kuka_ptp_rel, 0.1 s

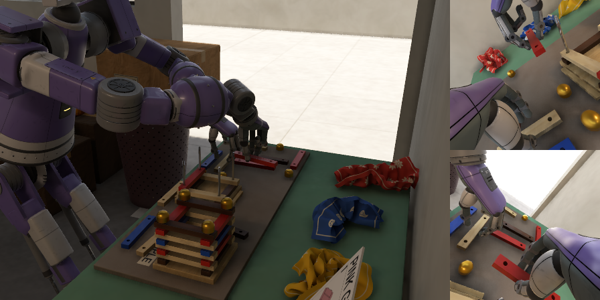R joints 99 8 -85 65 92 -53 -30, 548 123 111, 1 -1 -100, 16 99 0, 15, tips 15 32 124, 23 62 125, 6 62 125, -10 40 62. L joints 45 62 -47 128 24 -69 61, 427 224 46, 0 0 -100, -100 0 0, 28, tips 15 -25 124, 24 -68 125, 7 -68 125, -10 -40 66. Torso joints 445. Base. Camera 922 -1007 634, -34 85 -39, 93 37 1

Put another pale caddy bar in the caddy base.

R: PTP_REL {A1 1.86, A2 2.51, A3 -1.04, A4 5.53, A5 -4.94, A6 0.70, A7 11.20}
R: GRIP(0.4)
R: SET_ring({ring_x 0.0, ring_y 0.1, ring_z -1.8})
L: GRIP(28.0)
